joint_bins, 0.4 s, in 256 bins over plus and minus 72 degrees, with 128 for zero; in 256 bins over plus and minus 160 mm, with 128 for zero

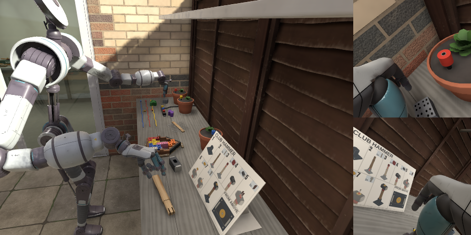R joints -18 46 16 121 -4 -54 58, 518 -599 950, 37 -28 -88, 76 -46 47, 36, tips 22 19 153, 22 96 155, 8 54 93. L joints 50 38 -13 47 5 -68 60, 766 754 861, 0 2 -100, -34 -94 -2, 47, tips 21 -12 153, 21 -105 155, 9 -54 93. Torso joints 562. Base. Camera 453 -1340 1571, 19 89 -42, 98 -20 2

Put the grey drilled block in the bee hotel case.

128 128 128 128 128 128 128 77 128 128 128 128 128 128 128 128 128 128 127 128 125 127 130 128 101 128 128 128 128 128 128 128 128 128 128 128 128 128
